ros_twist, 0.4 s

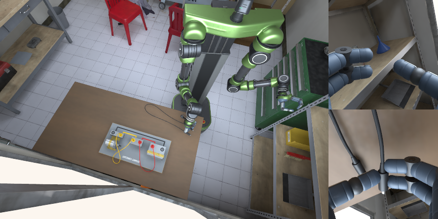R 462 -150 894, 6 24 -97, -77 62 10, 5, tips 0 -12 127, 12 10 130, -12 11 131. L 375 531 1123, 92 37 12, 38 -81 -45, 24, tips 0 21 129, 12 -20 131, -12 -20 131. Base. Camera 871 -388 2095, -42 2 -91, -3 100 4

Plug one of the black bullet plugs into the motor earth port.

right_twist: {linear: {x: 0.013, y: -0.030, z: 0.100}, angular: {x: 0.87, y: -0.07, z: -0.59}}
right_gripper: {position: 0.000}
right_thumb: {thumb_x: 0.000, thumb_y: 0.000, thumb_z: 0.000}
right_index: {index_x: 0.000, index_y: 0.000, index_z: 0.000}
right_middle: {middle_x: 0.000, middle_y: 0.000, middle_z: 0.000}
left_twist: {linear: {x: 0.000, y: 0.000, z: 0.000}, angular: {x: 0.00, y: 0.00, z: 0.00}}
left_gripper: {position: 0.024}
left_thumb: {thumb_x: 0.000, thumb_y: 0.000, thumb_z: 0.000}
left_index: {index_x: 0.000, index_y: 0.000, index_z: 0.000}
left_middle: {middle_x: 0.000, middle_y: 0.000, middle_z: 0.000}
cmd_vel: {linear: {x: 0.000, y: 0.000}, angular: {z: 0.000}}
